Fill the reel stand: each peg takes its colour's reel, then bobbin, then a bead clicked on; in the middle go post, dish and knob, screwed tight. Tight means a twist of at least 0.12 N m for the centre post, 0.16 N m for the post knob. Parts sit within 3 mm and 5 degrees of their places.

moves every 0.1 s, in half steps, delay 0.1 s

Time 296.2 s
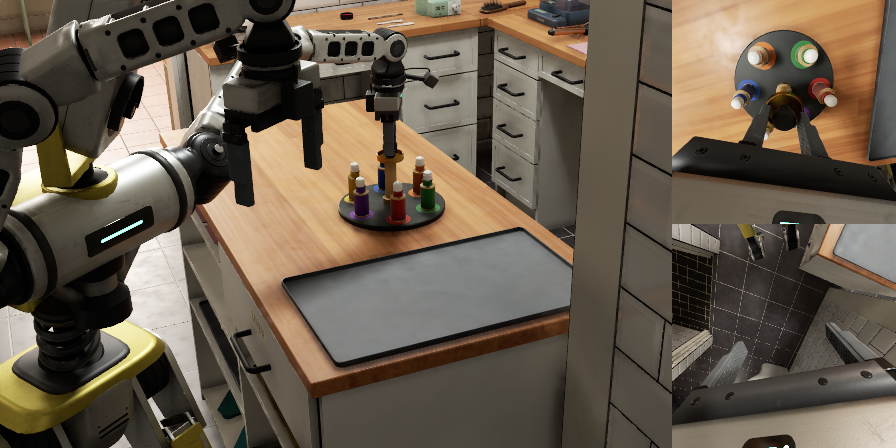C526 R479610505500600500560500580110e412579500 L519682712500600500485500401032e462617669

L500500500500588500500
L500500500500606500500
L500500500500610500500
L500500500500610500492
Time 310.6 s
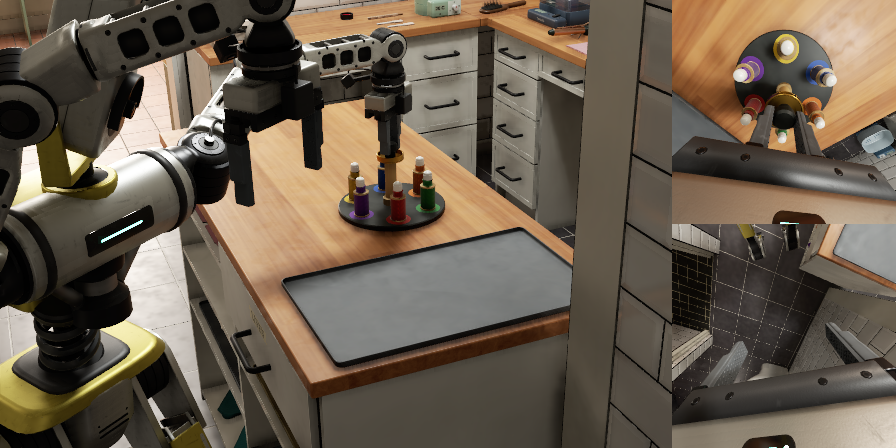C526 R479610505500600500560500580110e412578500 L519682712500600500563500578028e458628672

L500498500500610500500
L500498500500610500500
L500498500500610500500
L500498500500602500500
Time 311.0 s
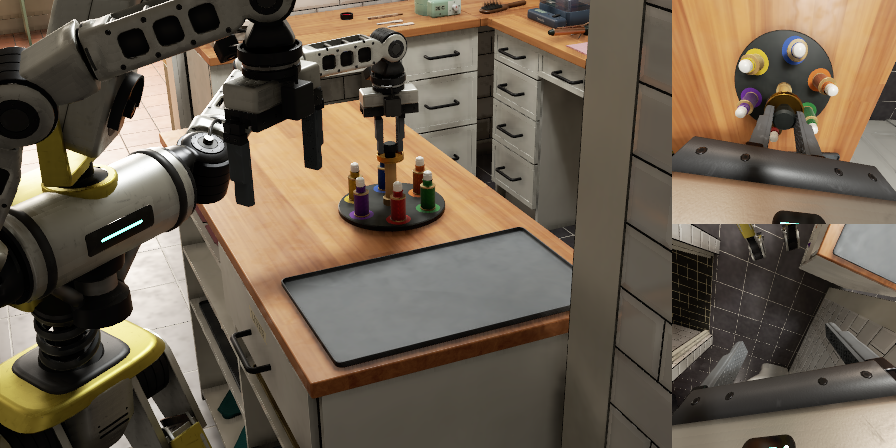C526 R479610505500600500560500580110e412578499 L519682712500600500600500505028e458629673

L500498500500564500500
hold
hold
hold
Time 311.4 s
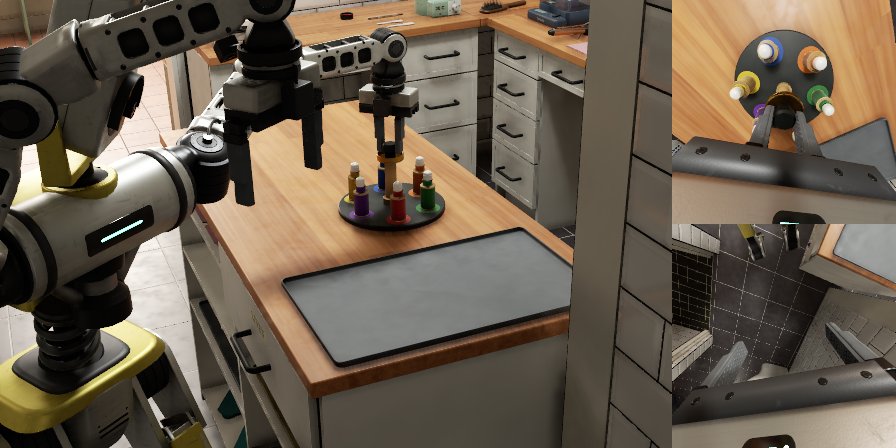C526 R479610505500600500560500580110e412578499 L519682712500600500591500458028e458630673

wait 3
L500496500
hold
hold
L500496500500456500510
L500496500500412500500
L500498500500396500500
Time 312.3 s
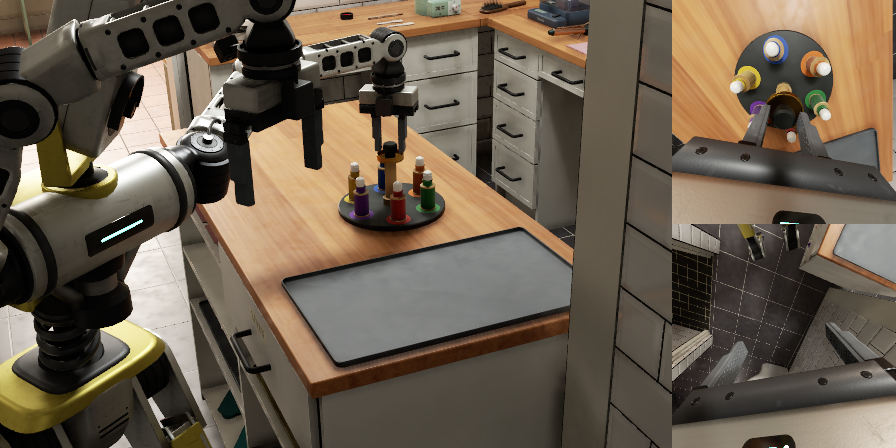C526 R479610505500600500560500580110e412578500 L519682712500600500598500480038e458630673

L500502500500394500500e499488497
L500502500500394500500
L500500500500396500500
L500500500500396500500
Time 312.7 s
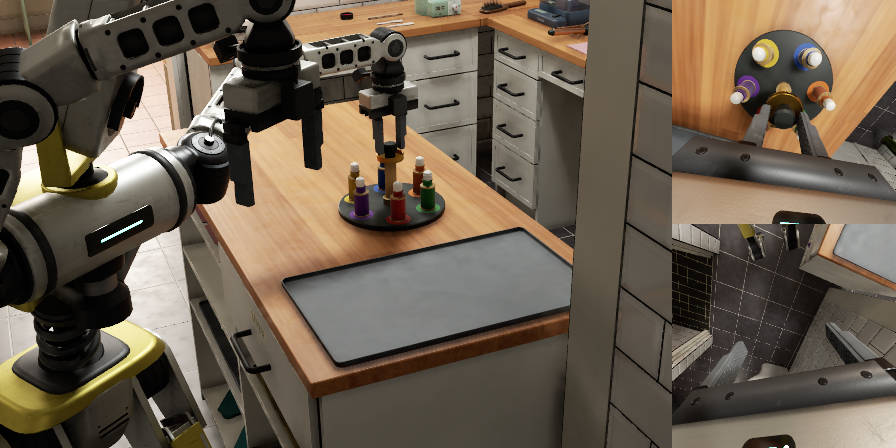C526 R479610505500600500560500580110e412578500 L519682712501600500583500556038e458628673

L498500499499394502500
L498500499499394502500
L500500500500396500500
L500500500500396500500
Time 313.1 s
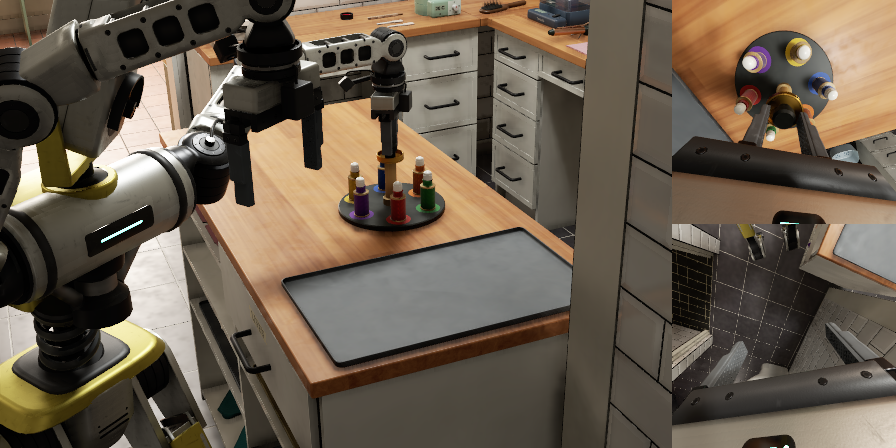C526 R479610505500600500560500580110e412578500 L519682712500600500518500598038e458627672

L500500500500394500500
L500500500500394500500e502484494
L500500500500396500500
L500498500500396500500
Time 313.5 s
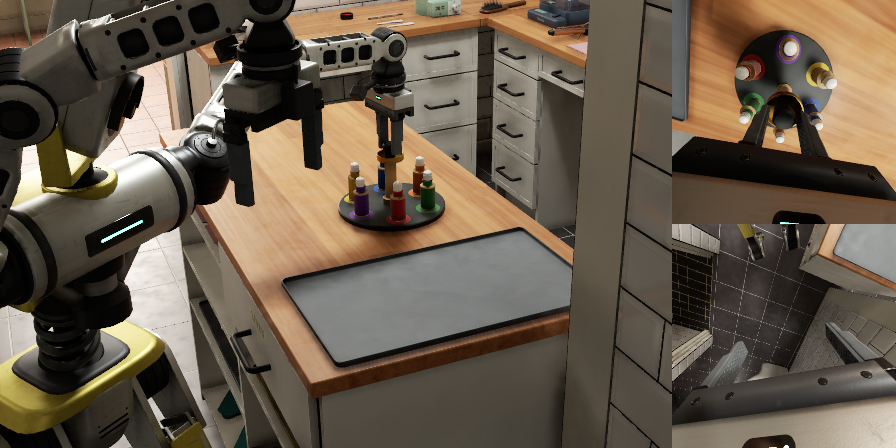C526 R479610505500600500560500580110e412579500 L519682712500600500442500581038e459625672

L502500501501394498500
L500500500501394498500
L498500499500394500500
L500500500500394500500
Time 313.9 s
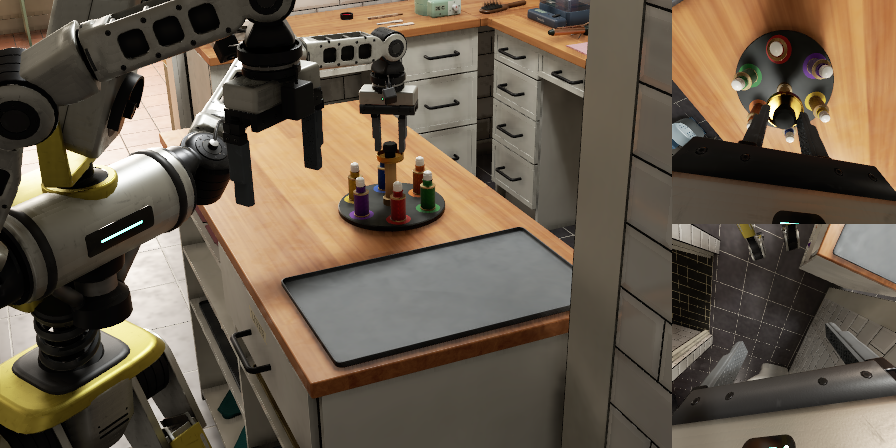C526 R479610505500600500560500580110e412579500 L519682712500600500401500514038e459623671

L503500499498396499500
L500500500498396499500
L500500500500394500500e507484494
L500500500500394500500
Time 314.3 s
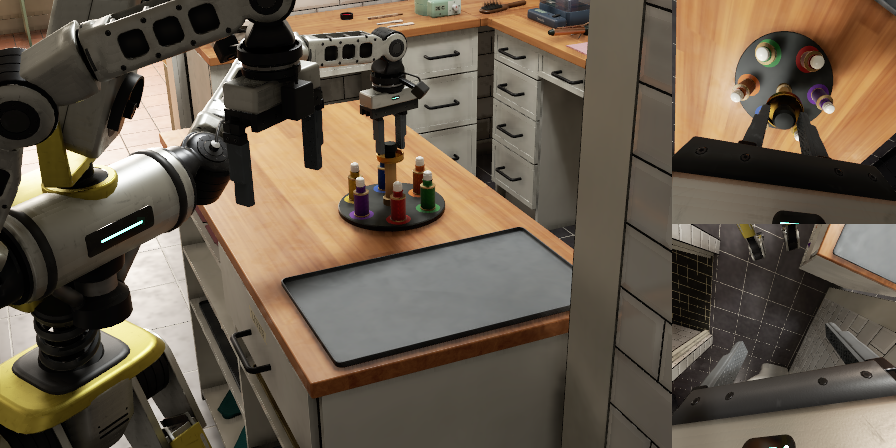C526 R479610505500600500560500580110e412579500 L519682712500600500421500439038e460621670

L500500500500402500500
L500500500500440500500
L500500500500480500500
L500500500
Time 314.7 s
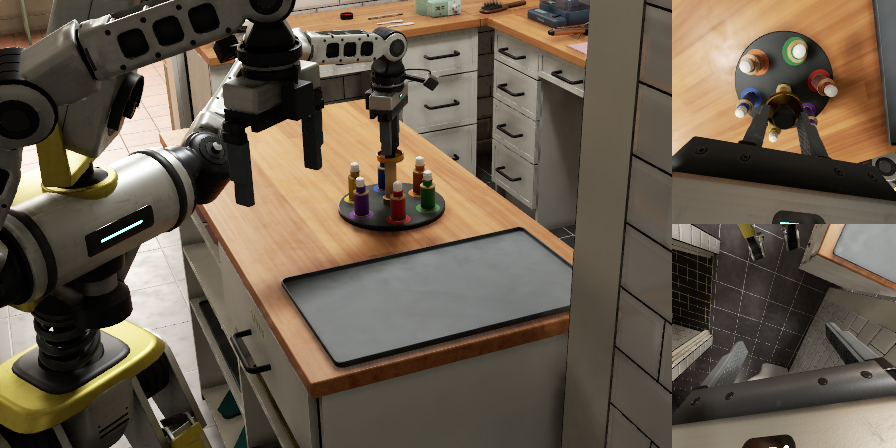C526 R479610505500600500560500580110e412578500 L519682712500600500466500406038e461619669

hold
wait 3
L500502500
hold
hold
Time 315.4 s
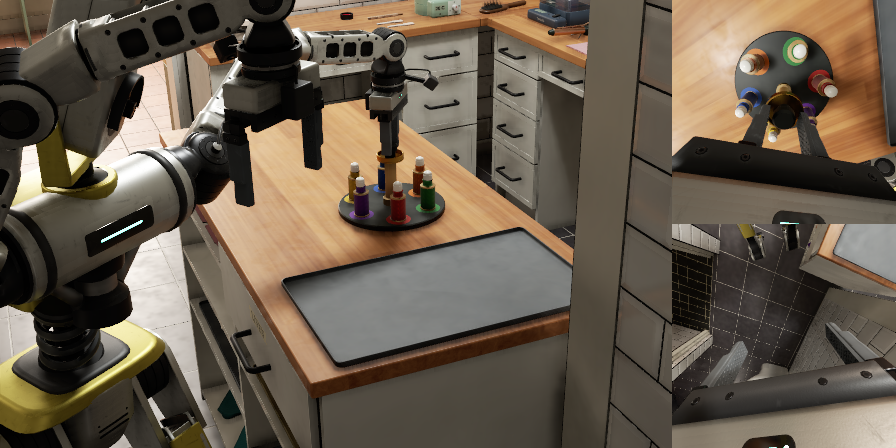C526 R479610505500600500560500580110e412578500 L519682712500600500466500406038e461619669

hold
L500500500500546500484
L500500500500592500500
L500500500500608500500
L500500500500610500500
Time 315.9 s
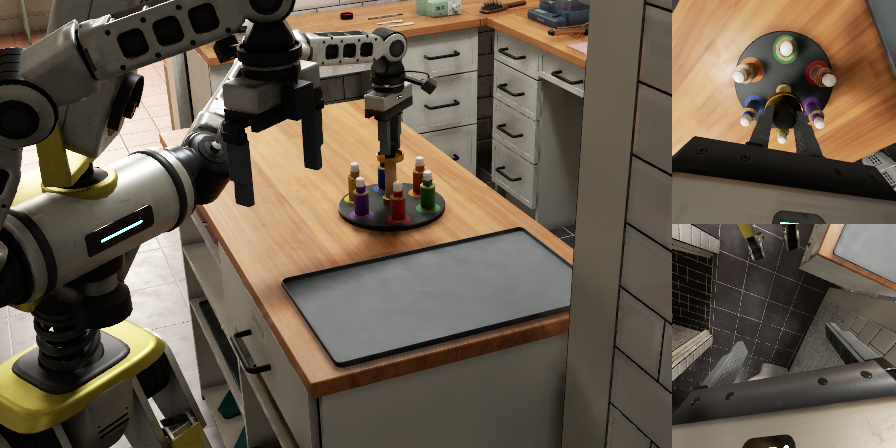C526 R479610505500600500560500580110e412578500 L519682712500600500429500429028e460621670

L500500500500610500500
L500500500500610500491e497506501
L500500500500610500500
L500500500500610500500
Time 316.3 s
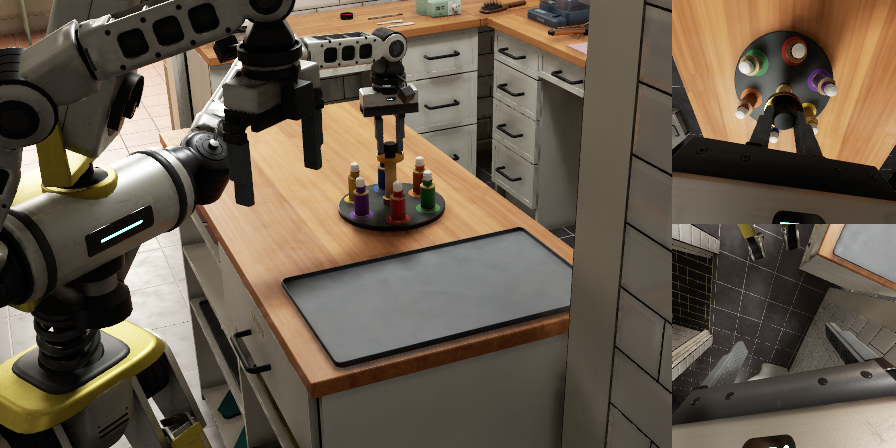C526 R479610505500600500560500580110e412579500 L519682712500600500400500495028e460622671

L500500500500610500500
L502500501500610500500
L502500501500610500500
L502500501501610498500
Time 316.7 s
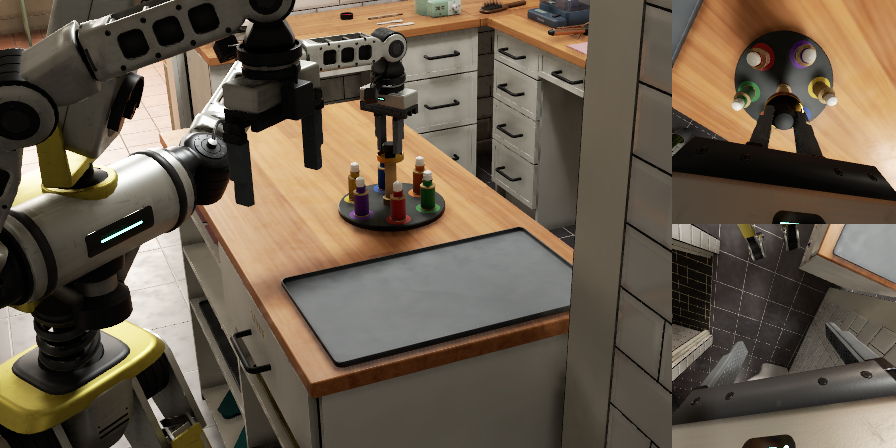C526 R479610505500600500560500580110e412579500 L519682712500600500429500571028e459625672

L502500501500610500500
L502500501500610500500e500504500
L502500501501610498500
L502500501501610498500
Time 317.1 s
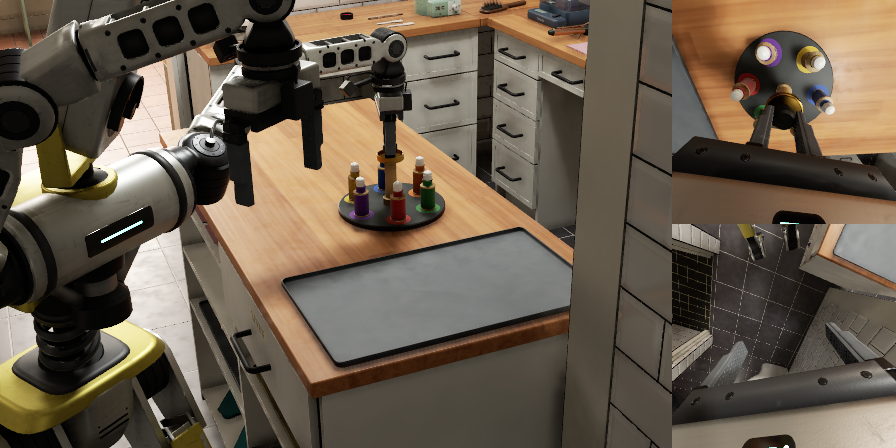C526 R479610505500600500560500580110e412579500 L519682712500600500516500599028e459627672

L503500499500610500500
L503500499500610500500
L501500498500610500500
L501500498500610500500
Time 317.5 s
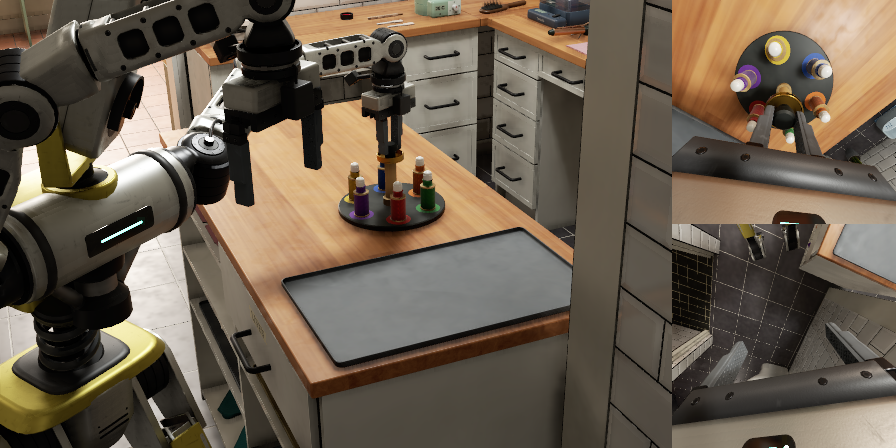C526 R479610505500600500560500580110e412579500 L519682712500600500578500563028e458628673

L501500498500610500500
L501500498500604500500
L501500498500564500500
L501498498500522500500
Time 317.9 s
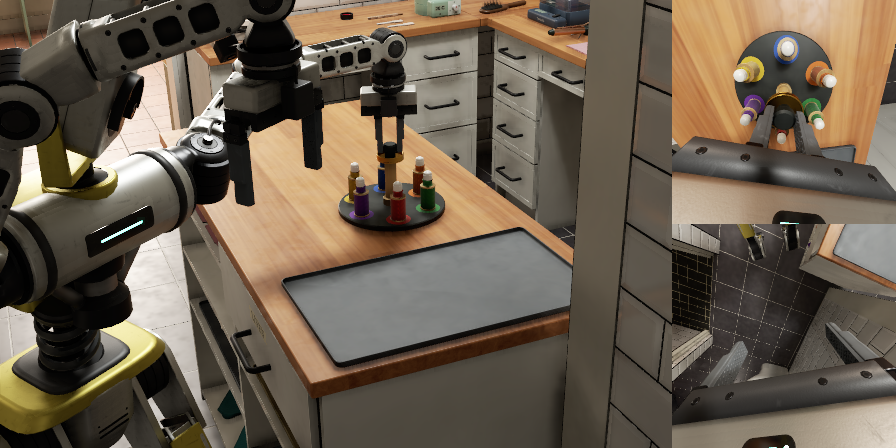C526 R479610505500600500560500580110e412579500 L519682712500600500599500487028e458630673

hold
hold
L501498498498454499510e501492498
L501498498498406499500
